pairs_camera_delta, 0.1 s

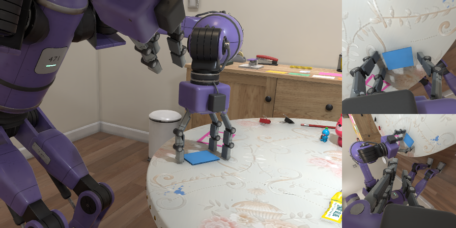R -20 -93 539, 16 40 90, -58 78 -24, 18. L 68 89 779, -4 96 27, -88 10 -46, 96. Camera 1061, 3 -96 -27

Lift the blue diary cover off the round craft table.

R: position x=+0 y=+0 z=+0 | L: grip=-27
